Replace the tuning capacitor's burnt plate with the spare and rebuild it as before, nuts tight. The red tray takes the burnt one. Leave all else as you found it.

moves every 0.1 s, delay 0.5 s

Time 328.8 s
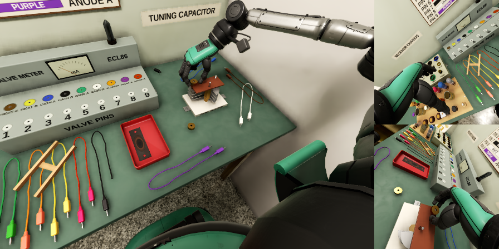C555 R515590360500600500405500469029t515525624i524569625m506568625r490540566l479539560e595528313 L389547243499600500546500411096t515512623i521394624m504394625r487393622l472396602e418517141 E472547

R501499500501465498500i500495500
R501499501501482498500t500501500i500500499m500501501
Rt500506498i500498499m500499499r500500499l500500499
R501500500t501511497i499496499m500497499r500500497l501500497
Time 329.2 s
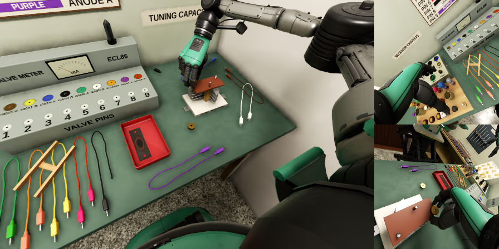C555 R514590360499600500463499407029t515525624i524569625m506568625r490540566l479539560e574530323 L389547243499600500546500411096t515512623i521394624m504394625r487393622l472396602e418517141 E472547

Rt500506498i499498500m500498499
R501500500500501500500t500507498i499496499m500498499r500500497l501501497
R500500500500513500500t501508498m500498499r500500497l501501497
R500500500500528500500m500497499r500500497
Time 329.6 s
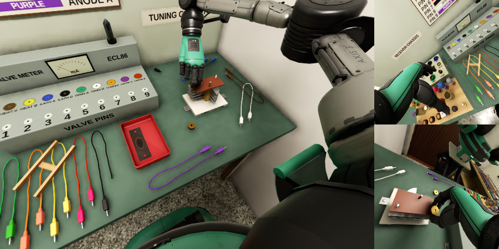C555 R515589360500600500513500401022t515528625i524565625m506565625r490540566l479539559e563528326 L389547243499600500546500411096t515512623i521394624m504394625r487393622l472396602e418517141 E472547

R501500499500544500500i500496499r500500497l500500498e533500493
R501500499500554501500t501508498r500500497l500500498
R501500499500560501500t501510498i499495499l500500498
R501500499500563501500t502511497m500496499r500501498l500501498e558500476
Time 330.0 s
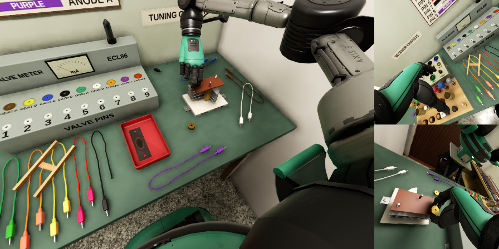C555 R515589360500600500513500401019t515530624i523564625m506564624r490540563l479539556e563528326 L389547243499600500546500411096t515512623i521394624m504394625r487393622l472396602e418517141 E472547

R501500499500564501500t502512497i499495499
R500500499500563501500t503512497i499494499m500495499
R500500499500558501500i499493498r499501499l500501499e542498470
R500500499500553501500
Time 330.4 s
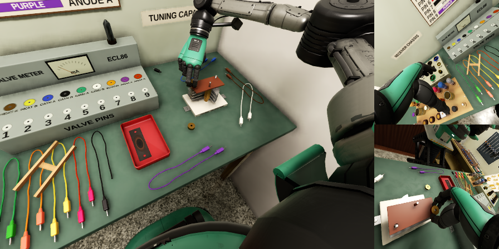C555 R515590360500600500460500408019t515530624i524564625m506564624r491540559l479540553e574529323 L389547243499600500546500411096t515512623i521394624m504394625r487393622l472396602e418517141 E472547

R500500499500549501500
R500500499500546500500m500495498r500502499
R500500499501544500500
R499500499501543500500
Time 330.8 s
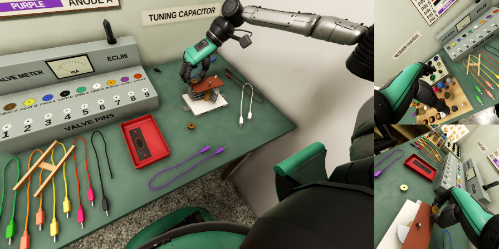C555 R515589360501600499404500471018t514530624i523564625m506564625r491541557l479541552e596529313 L389547243499600500546500411096t515512623i521394624m504394625r487393622l472396602e418517141 E472547

R499500499501544500500
R499500499500545500500
R499500500500550499500
R499500500500556499500e468489527
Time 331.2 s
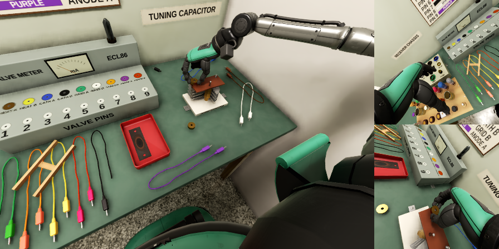C555 R515589360500600499408500540018t514530624i523563625m506564625r490542556l478542551e606528304 L389547243499600500546500411096t515512623i521394624m504394625r487393622l472396602e418517141 E472547

R499500500500561499500
R499500500500564499500
R499500500500564499500e445493531
R499500500500564498500
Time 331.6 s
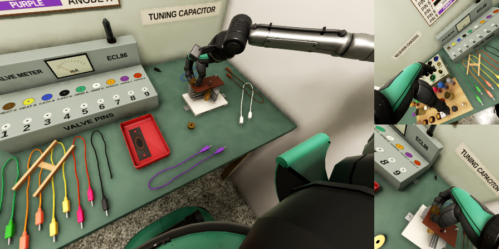C555 R515589360499600499448500585018t514531624i524564625m506564625r490543556l478542551e606528304 L389547243499600500546500411096t515512623i521394624m504394625r487393622l472396602e418517141 E472547

R500500501500563498500
R500500500499562498500t503511497e451498515
R500500500499555499500t502505499i500497499m500498499e457486509
R500499500499547499500t499500500i500501500m500501500e464482505
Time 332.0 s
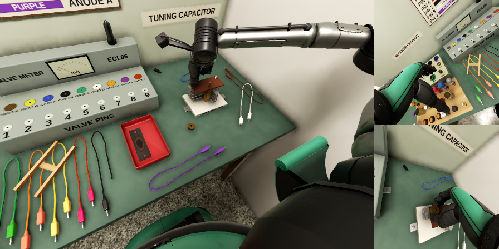C555 R515590360498600499526501596018t515531624i524564625m506564625r490543556l478542551e591525316 L389548243499600500546500411096t515512623i521394624m504394625r487393622l472396602e418517141 E472547

R500499500500522500500t499499500e481484501
R500499500500491500500t500498500i500502500m500502500
R500499500500464500500t500498500i500502500m500502500
R501500499500449500500t500498500i500502500m500502500
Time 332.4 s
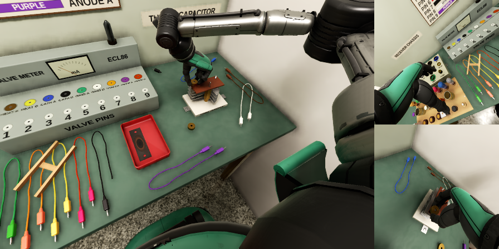C555 R515590360499600500591501542018t515530624i524563625m506564624r490543556l478542551e572525324 L389548243499600500546500411096t515512623i521394624m504394625r487393622l472396602e418517141 E472547

R501500499501441500500t500498500m500502500
R500500499501438500500m500501500r500499502l500499501
R500500499501437500500t500498500i500501500l501498502e551502481
R500500499500437500500l501498503
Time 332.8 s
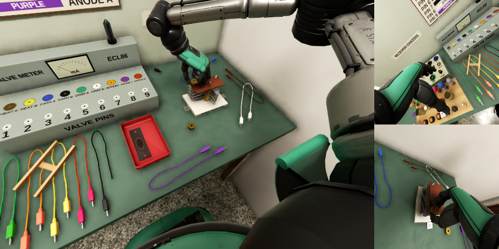C555 R515590360499600500599500510022t514529624i524566625m506566625r490543556l478542551e564518325 L389547243499600500546500411096t515512623i521394624m504394625r487393622l472396602e418517141 E472547

R501499499500438500500r500497503l500499505e554519470
R502500500501439500500t501499500r500499506l500500503
R502499501501443501500l500499503
R501499501501449501500m500501501l501500502
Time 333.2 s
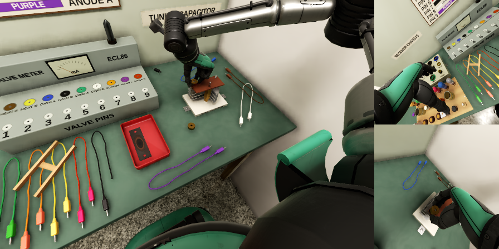C555 R515590360499600500564500577026t514527624i524567625m506568625r490543556l478541551e579517321 L389547243499600500546500411096t515512623i521394624m504394625r487393622l472396602e418517141 E472547

R501499502500453501500
R501500502500456501500r500500501l500500501
R501500502500458501500l500500501
R501500501500458501500r500500502l500500502
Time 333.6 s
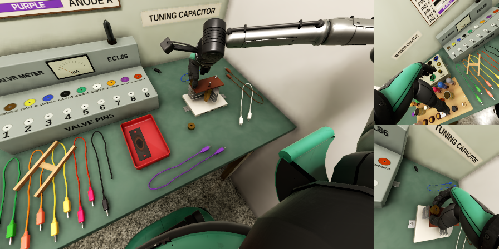C555 R515590360500600499483501599027t515525624i524568625m506568625r490540561l478539556e599523310 L389547243499600500546500411096t515512623i521394624m504394625r487393622l472396602e418517141 E472547

R501499502500456500500
R501500502500454500500i500501500e483504516
R500500501500451500500
R499500500500445500500
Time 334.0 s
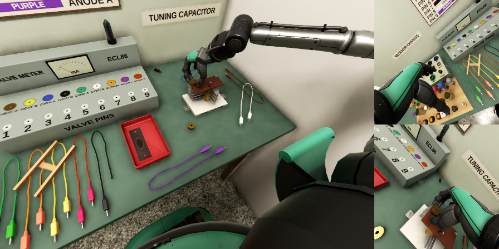C555 R515590360501600500425501566028t515525624i524568625m506569625r490541564l479539558e607527304 L389547243499600500546500411096t515512623i521394624m504394625r487393622l472396602e418517141 E472547

R499500501500439500500r500499500
R499500500500437500500
R499500500500437499500e444501527
R499500500500437499500
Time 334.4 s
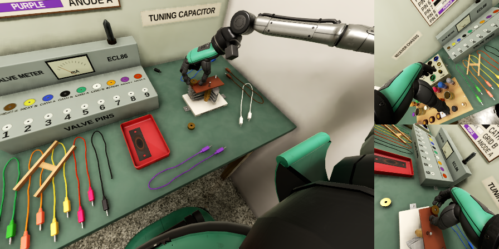C555 R515590360500600500401500512029t515525624i524568625m506569626r490541566l479539559e603527307 L389547243499600500546500411096t515512623i521394624m504394625r487393622l472396602e418517141 E472547

R499500500500440499500t499502500i500497500m500496500e445495517
R500500500500448499500t499504500i500496500m500495500
R501499501501459498500i500496500m500495500
R501499500501477498500t500504500i500496500
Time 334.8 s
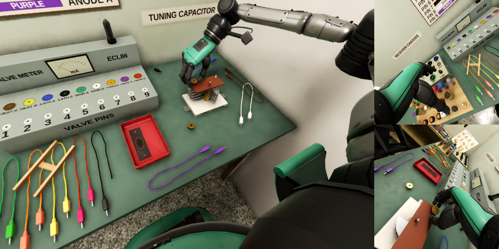C555 R515589360499600500423500437029t516525624i524569625m506569626r490540566l479539559e587529318 L389547243499600500546500411096t515512623i521394624m504394625r487393622l472396602e418517141 E472547

R501499500501491499500t500501500i499500500m500499499
Rt501506498i499498499m500497498r500501498l500500499
Rt501511497i499496499m500495498r500500497l501500497
Rt501510497
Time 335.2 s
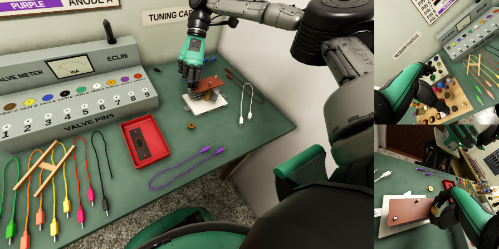C555 R514589360499600499493499400025t515526624i524567625m506566626r490540566l479539559e567528325 L389547243499600500546500411096t515512623i521394624m504394625r487393622l472396602e418517141 E472547

Rt501510497i500496499m500495498r500500497l501501497
Ri500495499m500494499r500500497l501500498
R501499500m500494498r500500497l500500498
Rr500500497l500500498
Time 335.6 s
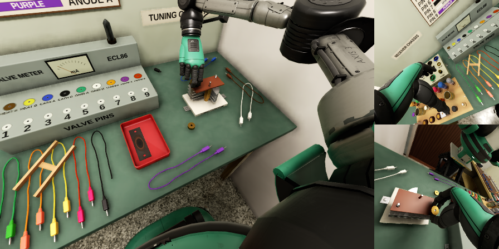C555 R515589360499600500514500401021t515528624i523565625m506564625r490540566l479539559e563528326 L389547243499600500546500411096t515512623i521394624m504394625r487393622l472396602e418517141 E472547

hold
Rt501511498r500501497l500501498
Rt501512497l500501498
Ri499495498
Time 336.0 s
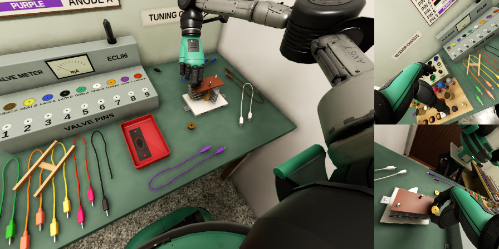C555 R515589360500600500514500401018t515530624i524564625m506563625r490540562l479540556e563528326 L389547243499600500546500411096t515512623i521394624m504394625r487393622l472396602e418517141 E472547

R501500500500509500500t501515496i499494498m500493497r499501499l500501499
R501500500500524500500m500492497l500501499e515499497
R501500500500540500500t502516495i499492498m500491497r499501499
R502500500500552500500r500501499
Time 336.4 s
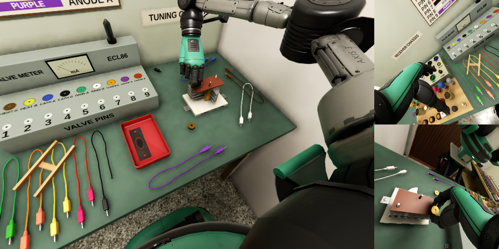C555 R515589360500600500514500401018t515529624i524563625m506563625r491541558l479540553e563528326 L389547243499600500546500411096t515512623i521394624m504394625r487393622l472396602e418517141 E472547

R502500500500560501500r500502499e552499484
R502500499500563501500t503515496i498493498
R502500499499564501500t503513496
R502500499499564501500t503513497i499494498m499492497
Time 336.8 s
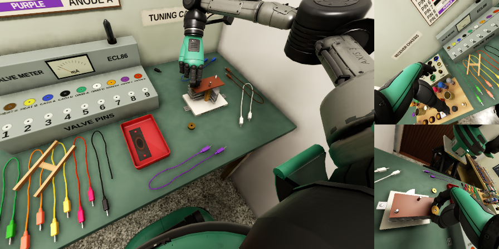C555 R515590361500600500493500400018t514530624i524563625m506563625r490541557l478541551e566528325 L389547243499600500546500411096t515512623i521394624m504394625r487393622l472396602e418517141 E472547

R501500499500561501500t503512497e545498469
R501500499501555501500
R501500499500551502500t504511497
R501500499500547502500
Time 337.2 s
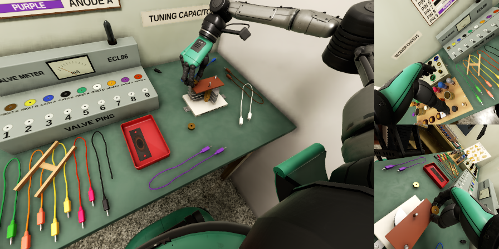C555 R515590360501600500423501436018t514530624i524563625m507563626r490543556l478542551e584528320 L389548243499600500546500411096t515512623i521394624m504394625r487393622l472396602e418517141 E472547

R500500499500545501500
R500500499500544500500t503510497
R500500499500545500500i498493498
R500500499500546500500t504511497
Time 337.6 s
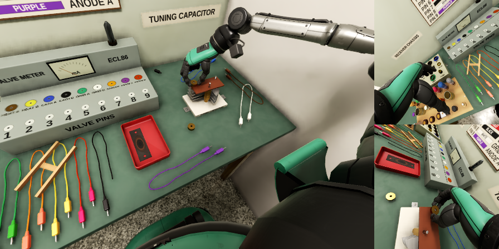C555 R515590360501600500401501511018t514531624i524563625m506564626r490543556l478542551e601528309 L389548243499600500546500411096t515512623i521394624m504394625r487393622l472396602e418517141 E472547

R500500499500549500500t504512497m500490496
R500500499500555500500i498492498e473491524
R500500500500561500500t505513496
R500500500500564500500
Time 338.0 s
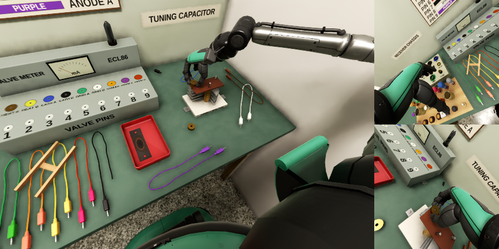C555 R515590360500600499426500567018t514531624i524564625m506564626r490543556l478542551e607529303 L389548243499600500546500411096t515512623i521394624m504394625r487393622l472396602e418517141 E472547

R499500500500564499500t503512497i499493498m500492497e447493532
R499499499499564499500
R500499500499563499500e446498522
R500500499499562499500t505512497i499495498m499493497e451498516
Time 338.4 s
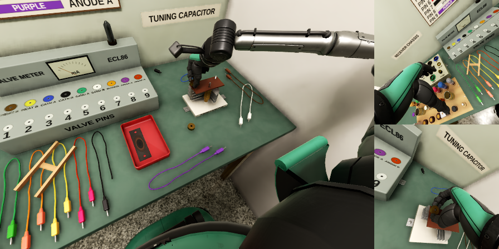C555 R515590360499600500487500599018t515530624i524564625m506563625r490543556l478542551e602527308 L389548243499600500546500411096t515512623i521394624m504394625r487393622l472396602e418517141 E472547

R499500499500558499500t504507498i499497499m500496498e454490511
R499500500500550500500t502501500i500499500m500500501e462484506
R499499501500538500500t501499500i500501500m500502501e473484502
R500499500500520500500t501498500i500501500m500502500
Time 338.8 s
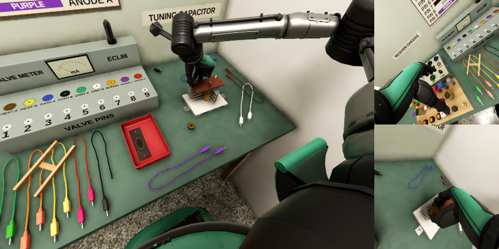C555 R515590360499600500568501573018t513529624i524563625m507563626r490543556l478542551e583524320 L389547243499600500546500411096t515512623i521394624m504394625r487393622l472396602e418517141 E472547

Rt501498500i500502500m500502499
Rt501498500i500502500m500502499
Rt500497500i500503500m500503500
Rt501498500i500503500m500503500r500499502l500499501
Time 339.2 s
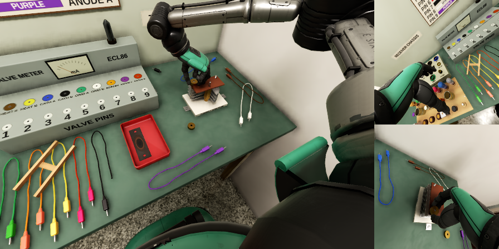C555 R515590360500600501600500507020t512528624i524563625m507564626r490543556l478542551e565521325 L389547243499600500546500411096t515512623i521394624m504394625r487393622l472396602e418517141 E472547

Rr500498506l500499503
R500499500i499501500r500499504l500499503
R500497500t501500500r500497504l501499506
R500494500r500498504l500500503
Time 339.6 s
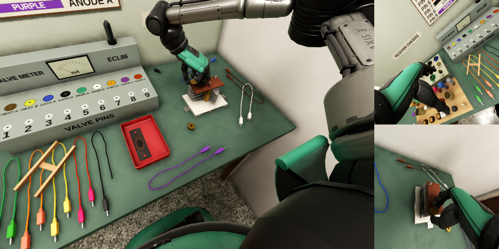C555 R515590360500600501600500496025t513526624i524566625m507567625r490543556l478542551e561519325 L389548243499600500546500411096t515512623i521394624m504394625r487393622l472396602e418517141 E472547

R500488500l500500503e500489498
R500484499l500500502e499484497
R500483495500495500500r500500502e503483496
R500485489500488500500
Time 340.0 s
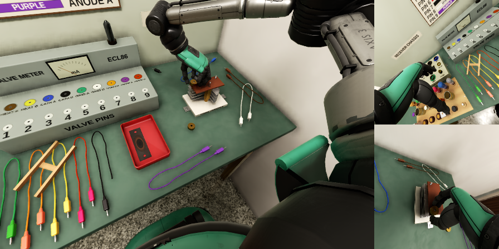C555 R515590360500600501600500496029t514525624i524568625m507569625r490542560l478540554e562519325 L389548243499600500546500411096t515512623i521394624m504394625r487393622l472396602e418517141 E472547

R500493480500478500500r500501501
R500501472500469500500r500501501l501499501
R499508466500462500500
R499514464500458500500e524498493
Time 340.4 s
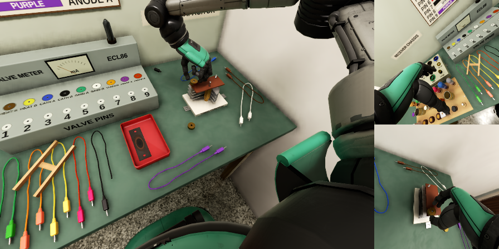C555 R515585360500600501600500497029t515525624i523568625m507569625r490539564l478540558e562515324 L389547243499600500546500411096t515512623i521394624m504394625r487393622l472396602e418517141 E472547

R500520463500458499500e525504494
R500524462500458499500e524510495
R500530464499460500500e522513495
R499533467499462500500e521519496 Le500500500
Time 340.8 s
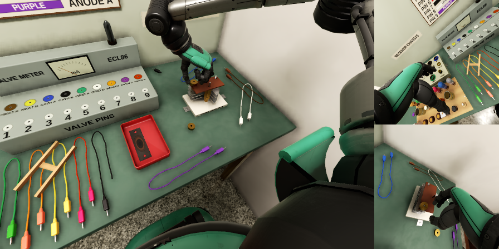C555 R515583352500600501595500530029t515525624i523568625m507569625r490540566l479539559e568512323 L389548243499600500546500411096t515512623i521394624m504394625r487393622l472396602e418517141 E472547

R500535474499472500500e517528498
R500528484500482500500e512527499 Le500500500
R500520493500492501500e506518500
R501515497500497500500e503514501
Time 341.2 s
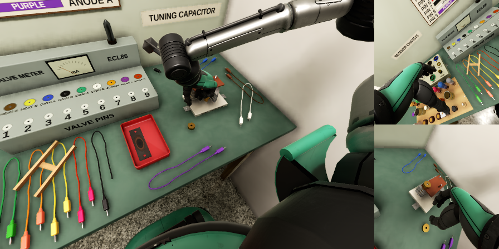C555 R515592337500600501562499578029t515525624i523568625m507569625r490540566l479539560e578514320 L389548243499600500546500411096t515512623i521394624m504394625r487393622l472396602e418517141 E472547

R500506500e502508500
hold
hold
R500500500
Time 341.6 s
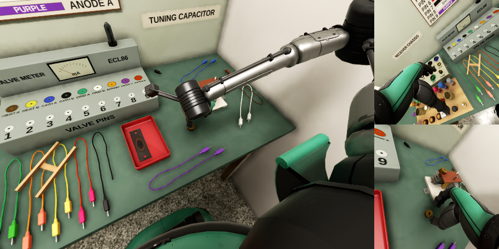C555 R514604328500600500531500595029t515525624i523568625m507569625r490540566l479539560e584522319 L389548243499600500546500411096t515512623i521394624m504394625r487393622l472396602e418517141 E472547

hold
hold
hold
R499500500
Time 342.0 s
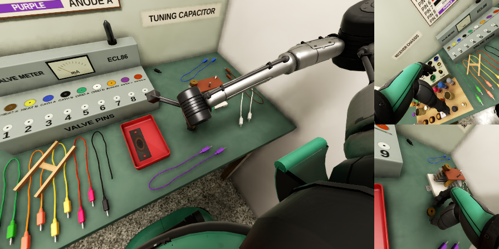C555 R515607327500600500530500595029t515525624i523568625m507569625r490540566l479539560e585526319 L389548243499600500546500411096t515512623i521394624m504394625r487393622l472396602e418517141 E472547

R499500501
hold
hold
hold
R500502499
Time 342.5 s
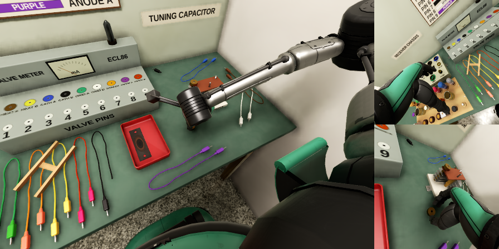C555 R515607327500600500530500595029t515525624i523568625m507569625r490540566l479539560e585526319 L389548243499600500546500411096t515512623i521394624m504394625r487393622l472396602e418517141 E472547

R500506499
R500509499500499500500
R500510500t500502500i500498500m500497500
R500508500t500505500i500496500m500495500
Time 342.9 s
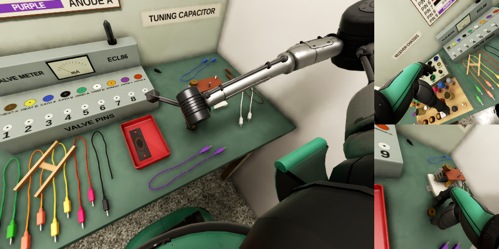C555 R514607328500600500530500595029t515525624i523568625m507569625r490540566l479539560e584526320 L389548243499600500546500411096t515512623i521394624m504394625r487393622l472396602e418517141 E472547

R500506500i500496500m500495500
Rt500504500i500495500m500495500
Rt500499500i500495500m500499500
Rt501503499i500499499m500498499
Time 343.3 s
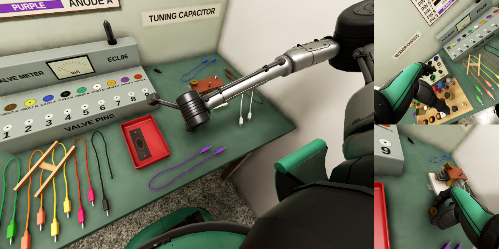C555 R514609327500600500529500596029t515525624i523568625m507569625r490540566l479539560e584527320 L389548243499600500546500411096t515512623i521394624m504394625r487393622l472396602e418517141 E472547

Rt501509498i500499499m500497498r500500498l500500498
Rt501511497r500500497
Rt501509498i499497500m499496499l501500497
Ri499496499r500500497
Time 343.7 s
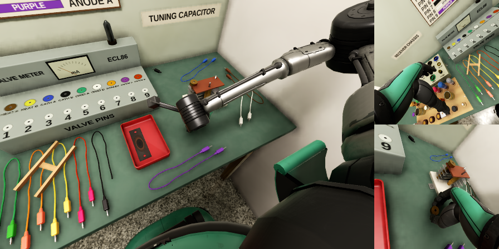C555 R514612327500600500529500596020t515528624i524564625m507564626r490540566l479539560e583528320 L389548243499600500546500411096t515512623i521394624m504394625r487393622l472396602e418517141 E472547

R500500500r500500497l501501497
Rt500507498m500495498r500500497
hold
Rt500508498r500500497l500500498
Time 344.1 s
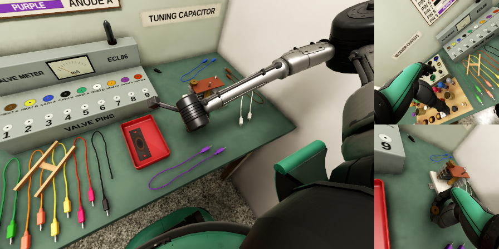C555 R514612327500600500529500596019t515530624i524564625m507564625r490540564l479539558e583528320 L389548243499600500546500411096t515512623i521394624m504394625r487393622l472396602e418517141 E472547

hold
hold
R500495500m500496499r500501498l500501498
R500489500
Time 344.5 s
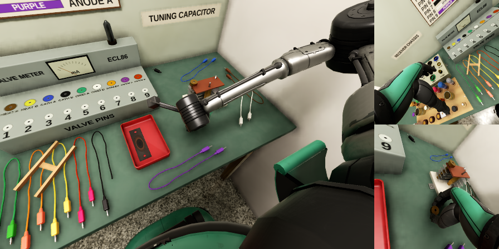C555 R514612327500600500529500596019t515530624i523563625m506564625r490540561l479540555e583528320 L389548243499600500546500411096t515512623i521394624m504394625r487393622l472396602e418517141 E472547

R501479502500495500500
R503472505500488500500t500508498r499501499l500501499
R505469510500477500500
R508470514500468500500
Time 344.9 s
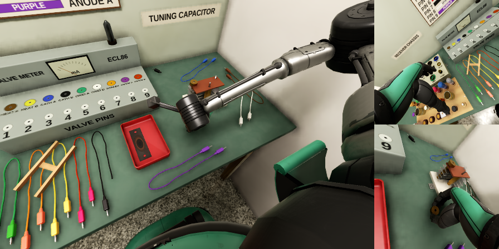C555 R514612327500600500529500596019t515529624i523563625m506564625r490540558l479540553e583528320 L389548243499600500546500411096t515512623i521394624m504394625r487393622l472396602e418517141 E472547

R509473516500462500500t500509498m500495498r500502499
R510477517500460501500t500511498i499495499m500494498
R509481517501459501500t500512497
R509484518501459501500
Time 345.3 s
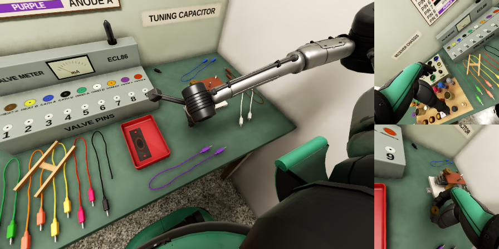C555 R515603329500600500519500598019t515530624i523563625m506564625r490541557l478541551e588526318 L389548243499600500546500411096t515512623i521394624m504394625r487393622l472396602e418517141 E472547

R509486518501459500500t501513496i499493498m500492497
R509487518500459500500
R509488518500459500500
R509489518501459500500
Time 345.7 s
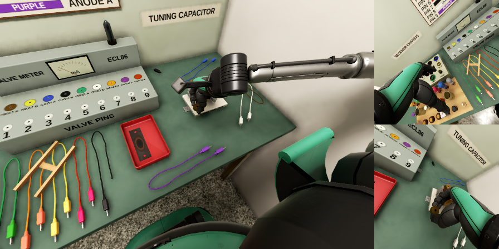C555 R518593335500600499467501594018t514530624i523563625m506564625r490543556l478542551e609528301 L389548243499600500546500411096t515512623i521394624m504394625r487393622l472396602e418517141 E472547

R509491518501459500500
R509491517500459500500
R509492517500459500500
R508492517500459501500
